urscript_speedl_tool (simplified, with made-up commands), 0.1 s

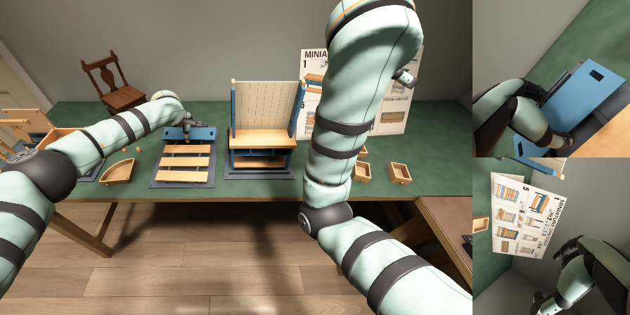R 277 169 338, 90 43 9, -13 7 99, 37, tips 13 5 94, 13 73 96, 5 36 62. L -168 487 538, -1 100 0, 0 0 -100, 51, tips 13 -5 105, 17 -69 105, 4 -69 105. Base. Camera 522, 0 75 66, 100 0 0

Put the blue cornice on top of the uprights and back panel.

right: speedl(in_tool([-0.035, -0.065, 0.056, -0.03, 0.15, 0.02]), a=5)
right: rq_move(137)
right: set_thumb([0.000, 0.000, 0.000])
right: set_index([0.000, 0.000, 0.000])
right: set_middle([0.000, 0.000, 0.000])
left: speedl(in_tool([-0.006, 0.012, -0.107, -0.10, 0.09, -0.09]), a=5)
left: rq_move(141)
left: set_thumb([0.000, 0.000, 0.000])
left: set_index([0.000, 0.000, 0.000])
left: set_middle([0.000, 0.000, 0.000])
set_base([0.000, 0.000, 0.00])
